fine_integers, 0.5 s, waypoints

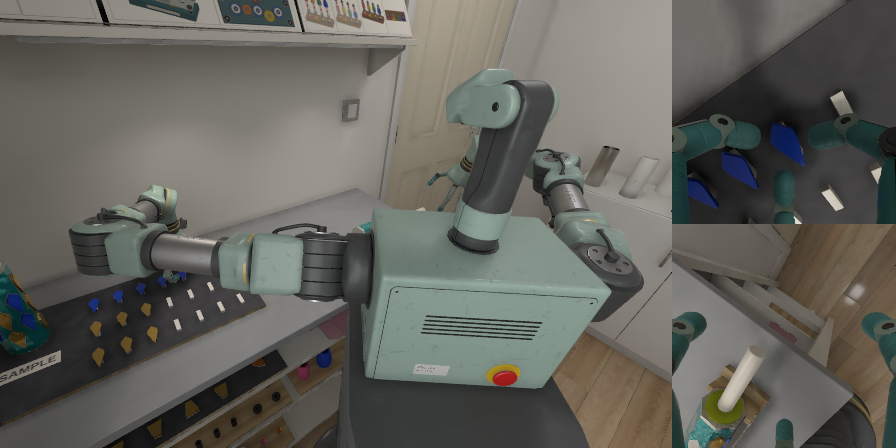R 724 -208 137, 29 24 -93, -71 -59 -37, 138, tips 0 -77 146, 66 39 147, -66 39 146. L 339 649 25, 0 0 -100, 57 -82 0, 42, tips 0 29 132, 25 -14 132, -25 -14 133. Base. Camera -335 196 659, 84 0 -54, 3 -100 5
72445,-20802,13714,-25238,11838,-2307,13794,0,-7694,14643,6643,3896,14683,-6635,3898,14643,33945,64869,2517,29955,9369,-22,4240,0,2931,13198,2544,-1424,13225,-2529,-1449,13252,0,0,0

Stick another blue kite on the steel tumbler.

72429,-20853,13739,-25223,11837,-2290,13787,0,-7686,14646,6698,3955,14698,-6646,3895,14636,34061,64926,1974,29975,9402,9,3528,0,2731,13198,2144,-1224,13225,-2129,-1249,13252,22,4,-1
